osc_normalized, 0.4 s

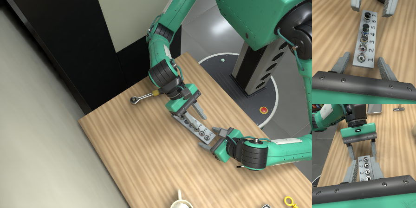R 461 253 913, -23 72 -65, 95 31 0, 32. L 439 300 818, 22 -68 -70, -95 -30 0, 70. Camera 700 494 1761, -15 -39 -91, -87 48 -6

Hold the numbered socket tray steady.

[0.033, -0.112, 0.206, 0.000, 0.000, 0.000, 0.42, -0.013, 0.032, 0.247, 0.000, 0.000, 0.000, -0.27]
